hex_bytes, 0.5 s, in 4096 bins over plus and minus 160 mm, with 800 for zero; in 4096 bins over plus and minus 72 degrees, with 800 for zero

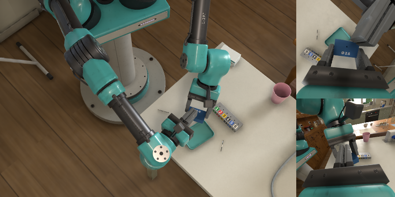R 114 1163 493, 68 -4 74, 74 1 -68, 1. L 138 1213 529, -24 83 -50, -95 -8 32, 60. Camera 1350, -2 90 43, 100 3 0

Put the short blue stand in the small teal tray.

7B681190F7F6828802FFF7FF7FF800800800800786
